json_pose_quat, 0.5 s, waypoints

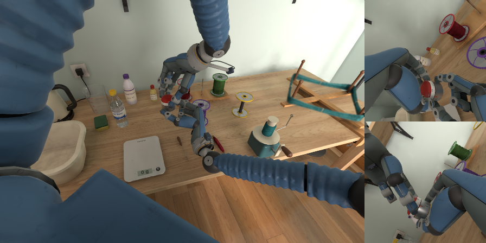R 599 402 170, -3 99 14, 100 3 0, 34, tips 26 33 198, 27 114 200, 11 72 101, -18 68 91. L 604 411 220, -42 29 -86, -57 -82 0, 54, tips 26 -31 198, 41 -111 200, 12 -110 200, -19 -69 90. Head 30 42. Camera 93 45 645, 64 37 -67, 50 -87 0
{"right": {"position": [0.599, 0.402, 0.170], "rotation": [0.542, -0.458, -0.471, -0.524], "gripper": 0.034, "thumb": [0.026, 0.033, 0.198], "index": [0.027, 0.114, 0.200], "middle": [0.011, 0.072, 0.101], "ring": [-0.018, 0.068, 0.091]}, "left": {"position": [0.604, 0.411, 0.220], "rotation": [0.080, -0.921, 0.287, 0.252], "gripper": 0.054, "thumb": [0.026, -0.031, 0.198], "index": [0.041, -0.111, 0.200], "middle": [0.012, -0.110, 0.200], "ring": [-0.019, -0.069, 0.090]}, "head": [0.524, 0.733]}

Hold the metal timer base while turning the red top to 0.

{"right": {"position": [0.600, 0.403, 0.170], "rotation": [0.541, -0.459, -0.470, -0.526], "gripper": 0.019, "thumb": [0.028, 0.063, 0.191], "index": [0.031, 0.084, 0.193], "ring": [-0.019, 0.069, 0.090]}, "left": {"position": [0.604, 0.414, 0.221], "rotation": [0.022, -0.960, 0.080, 0.268], "gripper": 0.039, "thumb": [0.028, -0.044, 0.196], "index": [0.040, -0.103, 0.198], "middle": [0.011, -0.105, 0.198], "ring": [-0.019, -0.069, 0.089]}}
